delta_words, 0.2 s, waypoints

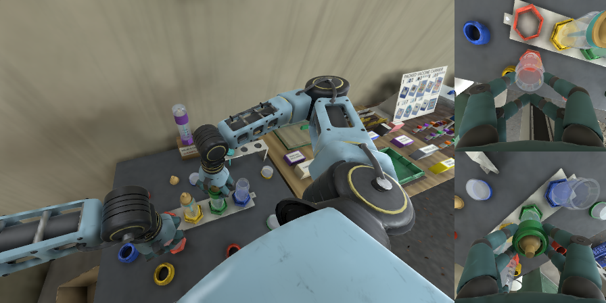R -38 469 239, 0 100 0, 94 0 -35, 35, tips 19 -25 130, 19 26 131, -19 26 131, -19 -25 131. L -164 475 87, 0 100 0, 83 0 55, 34, tips 19 24 130, 19 -26 131, -19 -6 125, -19 6 125. Base. Camera 629, 0 76 65, 100 0 0

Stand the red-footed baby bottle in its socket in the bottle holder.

R down 2 tipaway 0 close 15t499516495i501473490m501473490r501525491 L left 13 up 25 away 10 cw 20 close 15t500481494i500529489m500507498r500493498 B500500500
